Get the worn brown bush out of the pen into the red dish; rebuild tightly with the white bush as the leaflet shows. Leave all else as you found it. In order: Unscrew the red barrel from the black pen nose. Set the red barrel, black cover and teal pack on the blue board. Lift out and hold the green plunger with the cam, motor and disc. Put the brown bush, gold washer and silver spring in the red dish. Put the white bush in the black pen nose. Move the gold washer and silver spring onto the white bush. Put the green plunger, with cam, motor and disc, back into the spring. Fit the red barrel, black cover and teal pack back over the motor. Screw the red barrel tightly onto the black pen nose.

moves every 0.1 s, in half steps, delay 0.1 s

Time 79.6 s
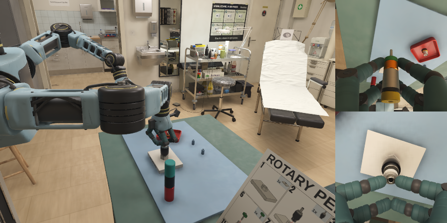C524 R497616417499600499567500426010t519487608i519513608m481506608r481493608e479545344 L461596465534586463575499567016t519516630i519484631m481494630r481506630e375525514

Ri500498499m500498499r500502499
R497502499t500501500i500499500m500499500r500501500
Rt500499500i500501500m500501500r500499500
Rt500496500i500503500m500503500r500497500
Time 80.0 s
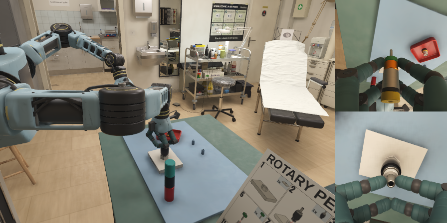C524 R497617417499600500567500426010t519487608i519513608m481506608r481493608e479546345 L461596465534586463575499567016t519516630i519484631m481494630r481506630e375525514

Rt500494500i500506500m500505500r500495500
Rt500496500i500505500m500511500r500490500
Rt500498501m500510501r500490501
Ri500502501
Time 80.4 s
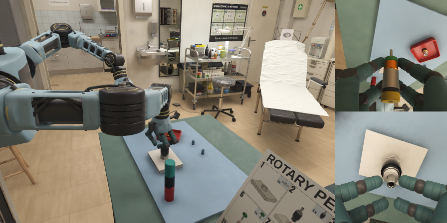C524 R497618417499600500567500426020t519482608i519518608m481513608r481487608e479546345 L461596465534586463575499567016t519516630i519484631m481494630r481506630e375525514

R499496498
R499488498
R499476498m500501500
R498460496
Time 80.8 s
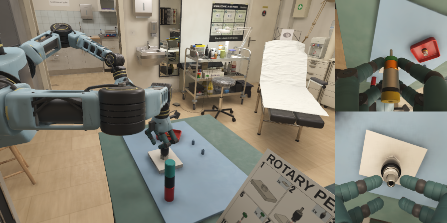C524 R497617417499600500567500426021t519481609i519519609m481518609r481481609e479546345 L461596465534586463575499567016t519516630i519484631m481494630r481506630e375525514

R498448496
R499450498
R497460499
R497476499
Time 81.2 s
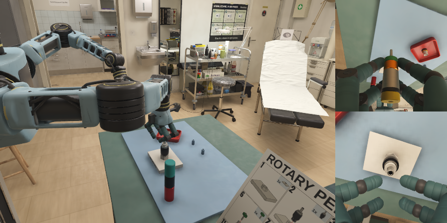C524 R497609417500600500567500426021t519481609i519519609m481519609r481481609e478543343 L461596465534586463575499567016t519516630i519484631m481494630r481506630e375525514

hold
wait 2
Rt500499500
Rt500494507i500505507m500506507r500495507
Rt500481518i500520518m500520518r500480518
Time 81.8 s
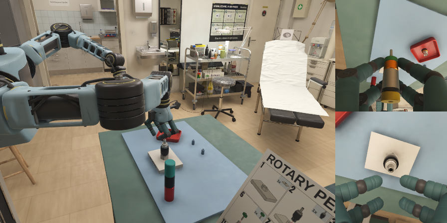C524 R497607417499600500567500426021t519481609i519519609m481519609r481481609e478542343 L461596465534586463575499567016t519516630i519484631m481494630r481506630e375525514

Rt500466522i500536522m500537522r500463522
Rt500461514i500538516m500537516r500462516
Rt500473505i500531506m500531506r500469506
Rt500486500
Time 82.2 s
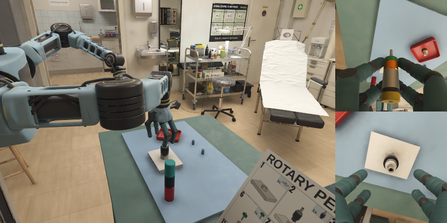C524 R497607417499600500567500426083t519449632i519549631m481549631r481451631e478542343 L461596465534586463575499567016t519516630i519484631m481494630r481506630e375525514

Rt500494499 Lm500509495r500491495
Li500513495
R497496499502500499500t500505500i500494500m500493500r500506500 Lm500510495
R499484503504500495500t500512500i500488500m500487500r500512500 Lr500490496
